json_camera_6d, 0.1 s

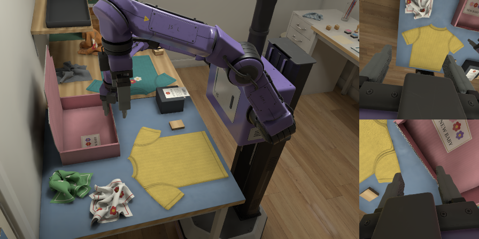R -247 -26 1163, -8 76 65, -99 -13 3, 60. L -151 -68 772, -7 76 64, -31 -63 71, 94. Base. Camera 896, 7 -76 -64
{"right": {"position": [-0.247, -0.026, 1.163], "rotation": [-0.106, 0.638, -0.763, -0.991, -0.127, 0.031], "gripper": 0.060}, "left": {"position": [-0.151, -0.068, 0.772], "rotation": [-0.949, 0.147, -0.280, -0.308, -0.631, 0.712], "gripper": 0.094}, "base": [0.000, 0.000, 0.000]}

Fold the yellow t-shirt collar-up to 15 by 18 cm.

{"right": {"position": [-0.247, -0.026, 1.163], "rotation": [-0.105, 0.639, -0.762, -0.992, -0.126, 0.032], "gripper": 0.060}, "left": {"position": [-0.151, -0.068, 0.772], "rotation": [-0.949, 0.147, -0.281, -0.308, -0.631, 0.712], "gripper": 0.094}, "base": [-0.005, 0.000, 0.000]}
